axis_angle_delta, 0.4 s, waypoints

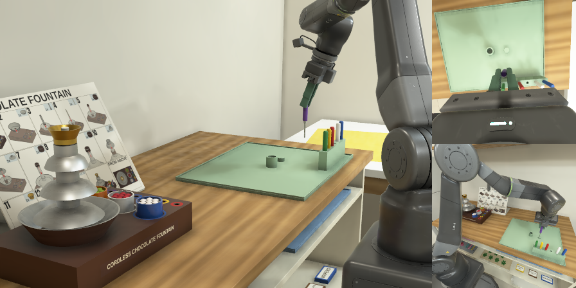R 445 -435 1032, 34 0 -94, 0 -100 0, 12. Base. Camera -85 1093 1296, 46 -86 -23, -88 -47 0

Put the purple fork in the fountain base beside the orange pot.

position: 7.5 12.8 0.4; rotation: 0.13 0.09 -0.99 0.5; gripper: 0.8
